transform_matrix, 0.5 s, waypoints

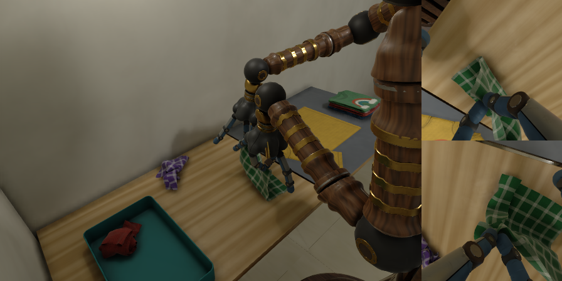R 594 -10 162, 11 5 -99, -87 48 -8, 0, tips 0 -2 180, 115 0 177, 6 14 180, -123 0 175. L 429 80 163, 11 -6 -99, -1 100 -6, 0, tips 0 -4 174, 116 0 177, 0 -21 174, -129 0 171. Base. Camera -43 625 778, 67 -48 -57, -63 -78 -8
right matrix: -0.473 -0.873 0.115 0.594 -0.876 0.481 0.046 -0.010 -0.096 -0.078 -0.992 0.162; gripper: 0.000; thumb: 0.000 -0.002 0.180; index: 0.115 0.000 0.177; middle: 0.006 0.014 0.180; ring: -0.123 0.000 0.175
left matrix: -0.994 -0.005 0.113 0.429 -0.012 0.998 -0.062 0.080 -0.113 -0.063 -0.992 0.163; gripper: 0.000; thumb: 0.000 -0.004 0.174; index: 0.116 0.000 0.177; middle: 0.000 -0.021 0.174; ring: -0.129 0.000 0.171
base: 0.000 0.000 0.000

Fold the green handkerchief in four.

right matrix: -0.480 -0.877 0.007 0.626 -0.877 0.480 0.003 0.049 -0.006 -0.005 -1.000 0.098; thumb: 0.000 0.033 0.155; index: 0.115 0.000 0.178; middle: 0.000 -0.032 0.141; ring: -0.129 0.000 0.171
left matrix: -1.000 -0.006 0.014 0.462 -0.006 1.000 -0.005 0.140 -0.014 -0.005 -1.000 0.099; thumb: 0.000 -0.026 0.156; middle: 0.000 0.011 0.151
